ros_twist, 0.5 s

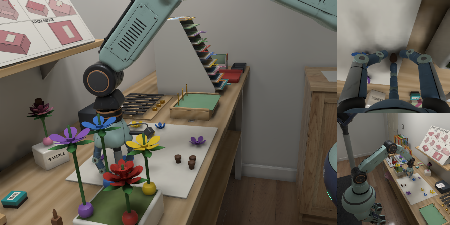R 559 105 828, 0 0 -100, 34 94 0, 31, tips 0 -24 146, 20 12 147, -20 12 147. Base. Camera 191 677 1236, 34 -87 -36, -94 -33 -7

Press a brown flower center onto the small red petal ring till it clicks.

twist: {linear: {x: 0.000, y: 0.000, z: 0.000}, angular: {x: 0.00, y: 0.00, z: 0.00}}
gripper: {position: 0.016}
thumb: {thumb_x: 0.000, thumb_y: 0.018, thumb_z: 0.000}
index: {index_x: -0.016, index_y: -0.010, index_z: -0.002}
middle: {middle_x: 0.016, middle_y: -0.008, middle_z: -0.001}
cmd_vel: {linear: {x: 0.000, y: 0.000}, angular: {z: 0.000}}
